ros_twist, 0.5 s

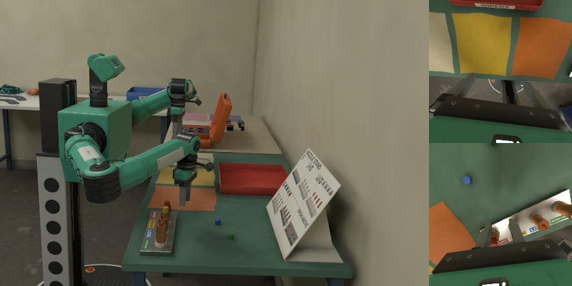R 467 -281 108, -1 0 -100, -18 -98 1, 38. L 351 181 239, 0 0 -100, 0 -100 0, 110. Base. Camera 684 -1715 713, -8 96 -26, 99 10 5

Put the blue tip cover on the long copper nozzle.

right_twist: {linear: {x: 0.142, y: 0.063, z: -0.010}, angular: {x: 0.00, y: 0.00, z: 0.00}}
right_gripper: {position: 0.038}
left_twist: {linear: {x: 0.000, y: 0.000, z: 0.000}, angular: {x: 0.00, y: 0.00, z: 0.00}}
left_gripper: {position: 0.110}
cmd_vel: {linear: {x: 0.000, y: 0.000}, angular: {z: 0.000}}
